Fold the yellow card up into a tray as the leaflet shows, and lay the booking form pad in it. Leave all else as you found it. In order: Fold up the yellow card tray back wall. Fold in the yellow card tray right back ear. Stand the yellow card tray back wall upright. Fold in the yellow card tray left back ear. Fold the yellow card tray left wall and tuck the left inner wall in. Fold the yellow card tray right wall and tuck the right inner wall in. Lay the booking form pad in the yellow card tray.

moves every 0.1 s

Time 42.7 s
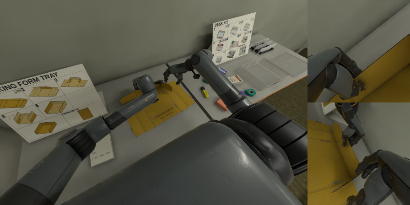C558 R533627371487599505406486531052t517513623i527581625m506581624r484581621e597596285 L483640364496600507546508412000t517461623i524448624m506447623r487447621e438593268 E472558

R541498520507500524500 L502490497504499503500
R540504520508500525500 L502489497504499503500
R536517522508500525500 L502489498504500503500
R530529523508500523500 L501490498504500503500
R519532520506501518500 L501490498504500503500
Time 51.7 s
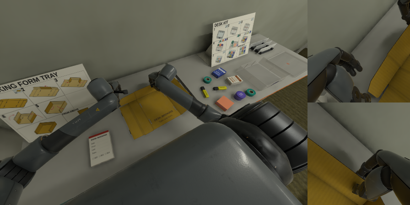C557 R502642374499600503450497586000t516538623i524554624m506554624r487555621e577609288 L451628343500600501516501401051t517487623i527419625m506419625r484418621e400590246 E472558

hold
Rr500494497
hold
hold
R500502500502500501500 L501514498500502500500
R501502499504500502500 L503528496500504500500e500505493
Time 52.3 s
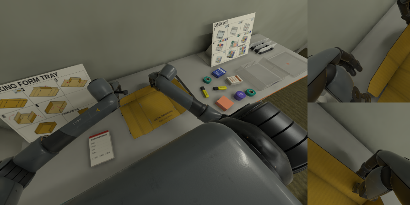C557 R502642374498600503449496586000t516539623i524553624m506554624r487555620e577609288 L451631343500600501514501401051t517487623i527419625m506419625r484418621e400591245 E472558

R501502499504500502500 L503533494500505500500
R501502499504500502500 L504530493500505500500
R501502499504500502500 L508518486500505500500
R501502499503500502500 L512504480500505500500
R500502499502501502500 L515496478500506500500
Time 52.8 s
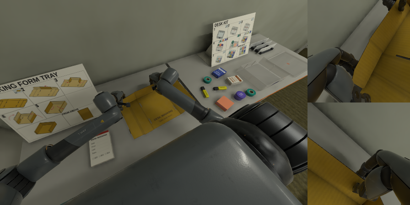C558 R503642373495599510449489586000t516539623i524553624m506554624r487555620e579610284 L455642336500600501505501400051t517487623i527419625m506419625r484418621e400594239 E472558

R500503500 L518493479500507500500
L521492484499508500500
L524493488499508500500e500498505
L527494494499508500500
L528495499500508500500
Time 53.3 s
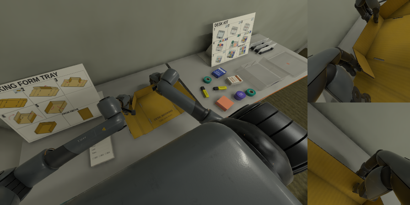C557 R503642373494599510450488586000t516539623i524553624m506554624r487555620e579610283 L467638328500600501491501400052t517487623i527419625m506419625r484418621e400593240 E472558

L528497504500507500500
L527498509500506500500
L525499514500504500500
Rt508536480 L524501516i500500499
L521502519500501500500i500499499
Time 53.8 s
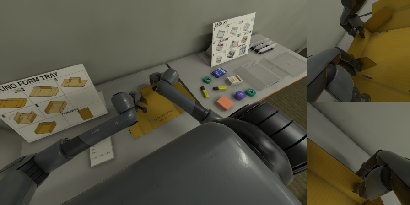C557 R503642373494599510450488586000t516539623i524553624m506554624r487555620e579610283 L481637333499600501482501402051t517487623i527420625m506419625r484418621e408595249 E472558

L517501520e515497519
L505494511
L492486499
L483478491501501499500i500500501
L477475487502502498500
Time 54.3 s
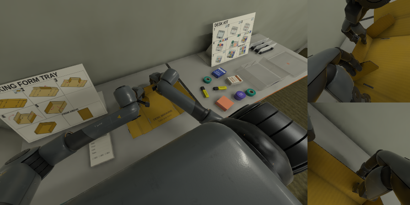C558 R503642373494599510450488586000t516539623i524553624m506554624r487555620e579610283 L483633336499600501481501402052t517488623i527419624m506419625r484418621e408593252 E472558

L473480485508507496500
R500502500 L472489483514513494500
R500498499502500501500 L472495482517516493500
R501494498504500502500 L473499484518516492500
R501490497505500502500 L474503485519516492500
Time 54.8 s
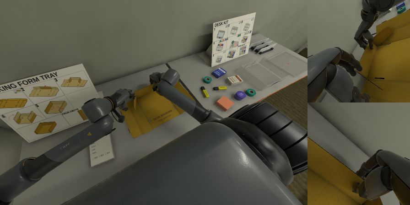C558 R503640373493599513450485585000t516539623i524553624m506554624r487555620e580610281 L468625328514596525461528412052t517488623i527419625m506419625r484418621e392589228 E472558

R502489497505500502500 L474508485519515492500
R502490497505500503500 L471519488519512491500
R501490497504500503500 L469530491518509490500
R501490498504500502500 L474533494514505491500
R502490498505500502500 L482529497509502494500
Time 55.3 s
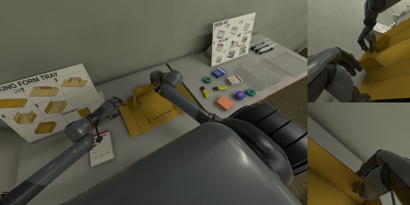C557 R504635372488597521451476584000t516539623i524553624m506554624r487554620e582610277 L454635323535580549453561435052t517488623i527419625m506419625r484418621e390589207 E472558

R502491498504500503500 L491518499505500497500
R502490498504500503500 L498507500
R502494498 L500501500500500500500
L500500500
hold
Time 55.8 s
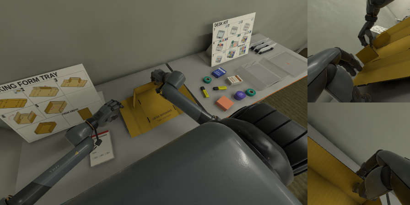C558 R504631371485595526451470582000t516539623i524553624m506553623r487554620e583610274 L451639323537576553455565438052t517488623i527419625m506419625r484418621e392591206 E472558

hold
L501504507500501500500
L502507513500503500500
L506506514
L511504512
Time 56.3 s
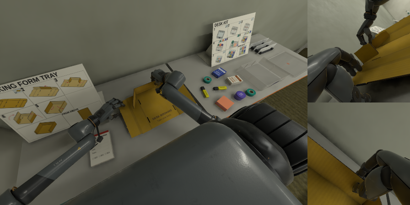C558 R504631371485596526451470582000t516539623i524553624m506553623r487554620e583610274 L453642327539576552453565440052t517488623i527419625m506419625r484418621e392592212 E472558

L515501509
R500501500 L515500507
R499507502498500498500 L509500504
R497514504494500496500
R496518505493500496500
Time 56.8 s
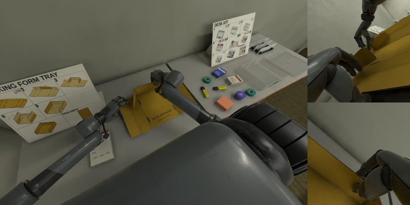C558 R504634372488597522451475583000t516539623i524554624m506553623r487554620e582610277 L458642331539576552453564440053t517488623i527419625m506419625r484418621e394595215 E472558

R496519504493500496500 L500498501t500499501
R498518503494500496500 L503489501500501500500
R498516503495500497500 L505480502
R499513502497501498500 L508478504500500500500t500497500
R500512500498501499500 L510479505t500497500
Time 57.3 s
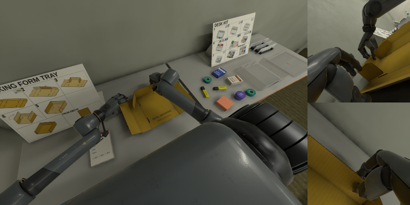C557 R503642374494599512450487585000t516540623i524554624m506554623r487554620e579610283 L460636332539576551453564440054t516489624i527419625m506419625r484418621e393593216 E472558

L512480507
R501511500 L514482509t501497500
L516484510t501496500
Rt506536480i498479489r500496499 L517486511
L518488512
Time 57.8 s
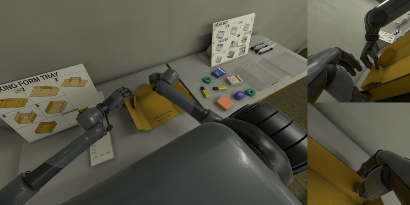C557 R502642374494599511450487586000t516540623i524554624m506554624r487555620e579610284 L468626336539576551453564440054t516489624i527419625m506419625r484418621e394594221 E472558

L520490512t501495500
L521492512
L521495513t502495499
L521498513
L520500512
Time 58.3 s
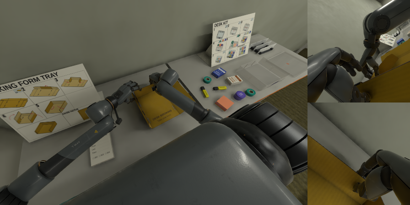C557 R502642374494599511450487586000t516540623i524554624m506554624r487555621e579610284 L478622341539576551453564440049t517485623i527419625m506419625r484418621e399597229 E472558

L513501508t501499500
Lt501501501
hold
Lt501502501
hold
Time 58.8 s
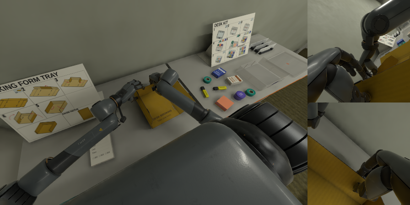C557 R502642374494599511450487586000t516540623i524554624m506554624r487555621e579610284 L482621343539576551453564440050t517486624i527419625m506419625r484418621e402599231 E472558

R502510500500500500500 L499501502t501500500i500503500m500503500r500503500
R503510498504500502500 L492497498i499508500m500509500r501508500
R504509496508500504500 L484491493t500499500i500501500m500501500r501506500
R504509495509500506500 L474486486t500493499i500501499m500499499
R504509495510500506500 L467485479500501500500
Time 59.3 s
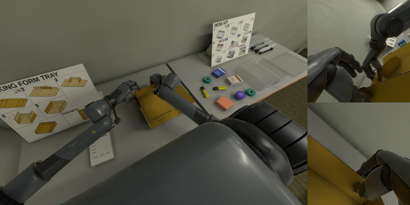C557 R503642373489597521451477584000t516541623i524554624m506554624r487555621e580611277 L475618339539576552453564440047t517486624i526422625m506422625r485425621e395594226 E472558

R504509495510500505500 L463496470499505500500t500491499i500503499m500502499r500503500
R504509496510500505500 L461508463498510501500
R504509496510501506500 L461518461498512502500t500495499i500503500m500503500r500503500
R504508496509501506500 L465525464498511501500t501495499i500504500m500503500r500502500
R503508498506500503500 L478535476498508500500t500499501i500503501m500503501r500502500
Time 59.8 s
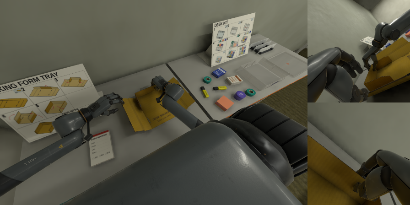C557 R504642371479590538454456578000t516541622i524555624m506555624r487556621e579613263 L455622319545578544443563447033t517476622i526426624m506425624r485428621e380570214 E472558

R502508500 L490541490499505500500i500503501m500504501
L498537499i500500501m500500501
L501528501t501484496i499509498m500505499
L501516501499500501500t500501500i500502500m500502500
hold
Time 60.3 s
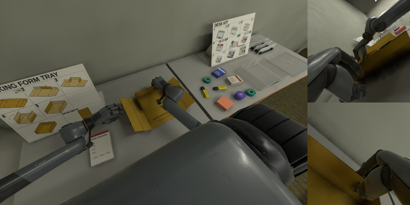C557 R504642370478589540454454576000t516541622i524555624m506555624r487556621e579613261 L453639316546578541440562449020t517468622i525433624m506430624r485429621e382575216 E472558

hold
hold
Lt500501500i500499500
hold
L500501502
L500501503
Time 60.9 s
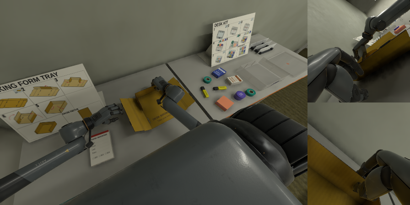C557 R504642370478589540454454576000t516541622i524555624m506555624r487556621e579613262 L453639316546579541440562449030t517477623i526430625m506430625r485429621e382575216 E472558

hold
hold
hold
L510499507
L520497513
L523491514
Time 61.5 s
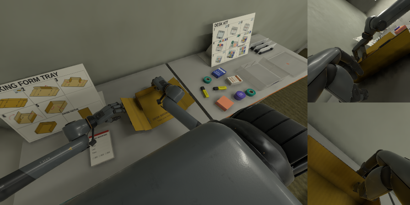C557 R504642371479589540454454576000t516541622i524555624m506555624r487556621e579613262 L457638319546579541440562449030t517477623i526430625m506430625r485430621e383577219 E472558

L521485512
L520483512
L520483512
L521485513m500499500
L522488513
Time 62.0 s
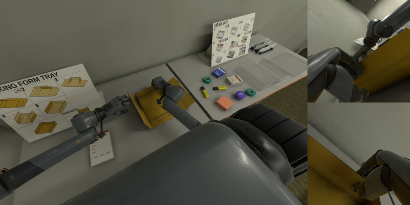C557 R504642370479589540454454576000t516541622i524555624m506555624r487556621e579613262 L469630325546579541440562449030t517477623i526430625m506431625r485430621e385579225 E472558

Rr500494498 L523492514
L523495514499500501500m500498500
L521499513498500503500
L519502511496501505500m500498500
L517506511493502508500m500499500
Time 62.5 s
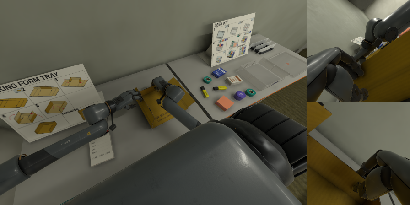C557 R504642371479589540454454576000t516541622i524555624m506555624r487555621e579613262 L480627331543582538437557447029t517477623i525432624m506429624r485430621e389582235 E472558

L516510511490503511500m500501500
L512515509489503513500i500496501
L507519507489503514500i500496501
L504519505488504514500i500497500
L503517505488504515500
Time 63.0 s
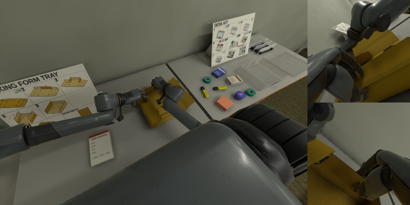C557 R504642370479589540454454576000t516541622i524555624m506555624r487555621e579613262 L485634334525595519424531443031t517477623i526428625m506430624r485430621e392563258 E472558

L503515505489503516500i500501499
L504514505489502516500i500502500
Re498501498 L503514504488502516500e546447541
L502515503488501515500m500499502e557445537
L502513503491500513500t500496500m500500501r500504500e561453529
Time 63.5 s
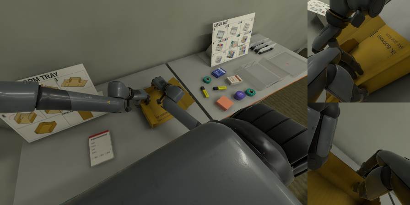C557 R504642370478589540454454576000t516541622i524555624m506555624r487555621e579614262 L486641335497600498417497444031t517477623i526430625m506429624r485430621e413536279 E472558

L502511502492500511500t500494499i500502499e564461521
L503511500492500510500m500502499e588461516
L502507501495500507500r500501500e579470508
L500503502t501493499i500502500m500502500e539488501
Le510498500
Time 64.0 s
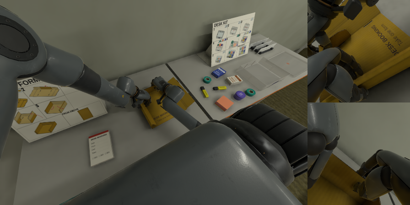C557 R503642370478589540454454576000t516541622i524555624m506555624r487556621e578614262 L485645335482598489419479445028t516475623i525432624m506429624r485431621e446520286 E472558

Lt501494499i500501500
Lt500497499i500499500
L502502501t500499500m500501500
hold
Lt501487497i500505499m500504499r500502500
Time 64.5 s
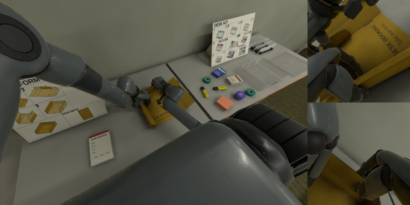C557 R504642370478589540454454576000t516541622i524555624m506555624r487556621e578614262 L485645335482598489419479445028t517475623i526431624m506429625r485431621e447519286 E472558

L500502500t501485497i500506499
Lt501485496i499506499m500505498
L501501500t501485496i500506499m500506498r500503499
Lt501485496i499507499m500507498r500504499e490503500
Lt501484495i499508498
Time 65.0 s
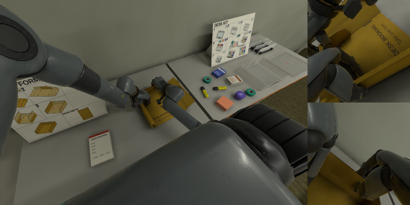C557 R504642370478589540454454576000t516541622i524555624m506555624r487556621e579614262 L485645335482598489419479445023t517472623i525434624m506430624r486432621e445520286 E472558

Rt506534481r501493497 Lt502482495m500507498
L500500500t502481494i499509497m500507498
Lt502480494m500508498r500504499
Lt502479493i499510497
hold
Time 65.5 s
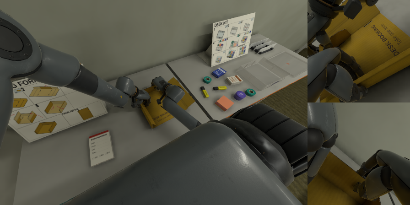C557 R504642370478589540454454576000t516541622i524555624m506555624r487555621e579613262 L485645335483598489419480446021t517471623i525435624m506431625r486433621e444520285 E472558

L499500500t502477492i499510497m500509497
hold
Lt503475492i499512497m500510497r500505499
L500500500
Lt503474490i499513496m500510497
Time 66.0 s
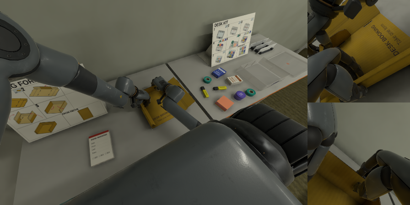C557 R504642370478589540454454576000t516541622i524555624m506555624r487555621e579613262 L485644334483598489419480446020t517470623i525436624m506432625r486433621e443520285 E472558

L499500500t503473489r500505499
hold
L499500500t504471488i499514495m500511496r500506498
L499500500
L499500500t504470487i499516494
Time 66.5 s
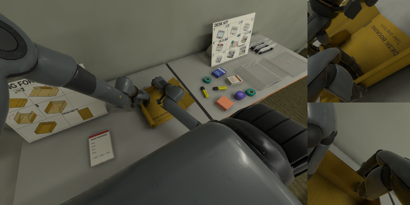C557 R504642370478589540454454576000t516541622i524555624m506555624r487555621e579613262 L484644334483598489418480446019t517469623i525436624m506432625r486433621e442520285 E472558

L498500500
Lt504469487i499516494m500512496
L499500499t504468486i499517494
L499500499
Lt505467485i499518493m500513495r500506498
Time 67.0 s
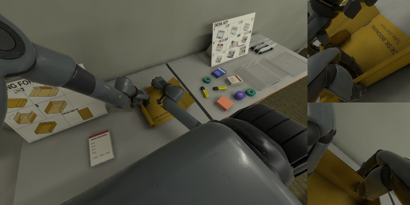C557 R504642370478589540454454576000t516541622i524555624m506555624r487555621e579613262 L484644334483598489418480446016t516467623i525437624m506433625r486434620e441520285 E472558

L499499500t505466484i498520492m500515495r500506498
hold
L500499501
Lt504471486i499517493m500510496r500502500
L500498502
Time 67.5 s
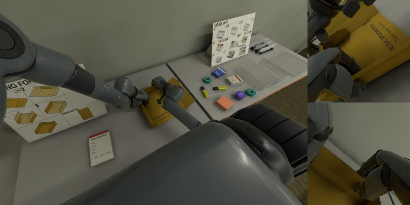C557 R504642371478589540454454576000t516541622i524555624m506555624r487556621e579613262 L483644334483598489419479446004t517461621i525442623m506439623r486438619e442519285 E472558

Lr500502500
Lt504471485r500503499
hold
hold
L501502500501500498500
L500505500503500497500
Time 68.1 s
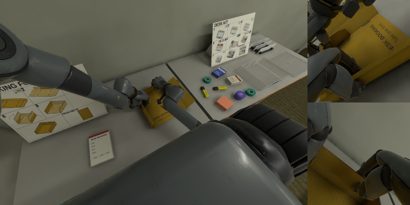C557 R504642370478589540454454576000t516541622i524555624m506555624r487556621e578613262 L483644333485598490418482445004t517461622i525442623m506440623r486438619e437521285 E472558

L498505501503500496500
L497506501503499495500
L498509501503499496500
L497511501503500496500
L497513501502500496500t505470484r500502500
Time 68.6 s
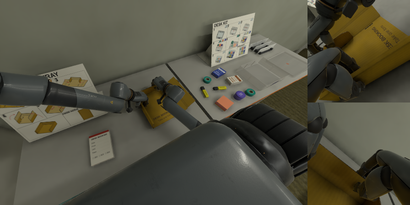C557 R504642371479589540454454576000t516541622i524555624m506555624r487556621e579613263 L484645334493600497417493444003t517461621i525442623m506440623r486438619e416535281 E472558

L497515501502500496500
L497517501502500496500
L496519501502499496500
hold
hold
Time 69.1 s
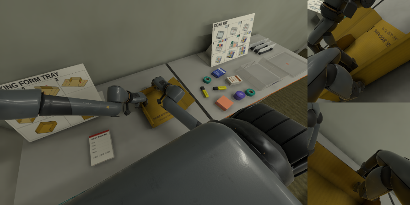C557 R504642371479589540454454576000t515541622i524555624m506555624r487556621e579614263 L484646334500600502417501444003t516461621i525442623m506440623r486438620e408544277 E472558

L497518502
hold
Rt505526488i499483493m500491496r500494497
R500506501t502509497i500494498m500497499r500498499 L497515502
Rt500499500i500501500m500501500r500501500 L497513501
R500505501t500499500r500501500 L497511501
R500503501t500498500i500501500m500501500r500501500 L497509502
